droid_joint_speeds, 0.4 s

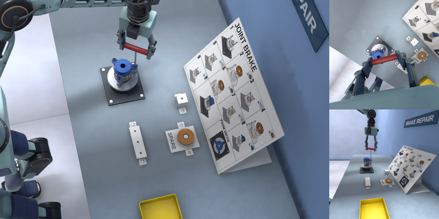R joints -36 28 -23 88 12 66 135, 528 174 1041, 1 0 -100, 82 -57 1, 78. Torso joints 353. Base. Camera 278 -641 2384, 19 39 -90, 96 -25 9

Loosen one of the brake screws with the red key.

[0.04, 0.00, 0.06, 0.01, -0.02, -0.02, -0.24, 0.51, 0.000, 0.000, 0.000, 0.000]
